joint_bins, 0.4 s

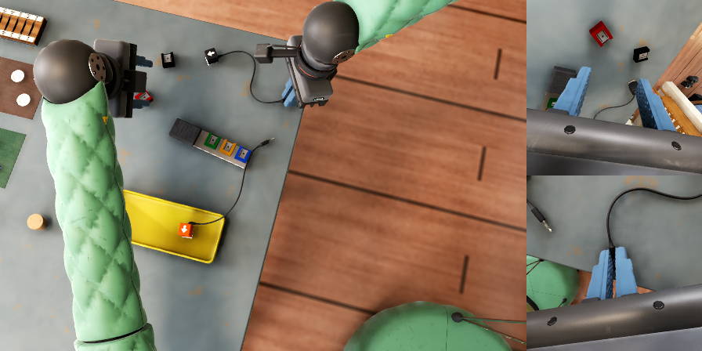R joints 75 38 -105 103 -111 54 -171, 729 -75 855, 12 23 -97, 89 -47 0, 6. L joints 41 24 -37 84 -122 86 73, 888 117 931, 11 -42 -90, 62 -68 39, 54. Torso joints 829. Camera 462 222 1762, 20 -17 -96, -66 -75 0

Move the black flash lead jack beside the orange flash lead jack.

128 128 128 128 128 128 128 13 128 128 128 128 128 128 128 126 128
